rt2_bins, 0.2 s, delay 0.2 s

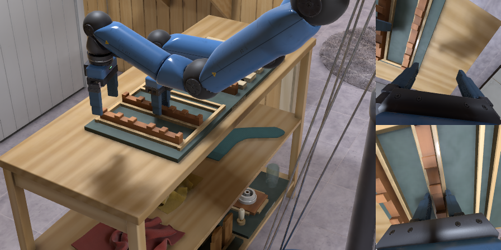R 553 -150 43, 1 0 -100, -24 -97 0, 36. L 634 70 177, 0 0 -100, 0 100 0, 94. Base. Camera -2 1337 999, 25 -80 -54, -96 -30 -1

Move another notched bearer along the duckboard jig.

0 127 125 150 128 128 119 157 128 128 128 128 128 128 0 128 128 128
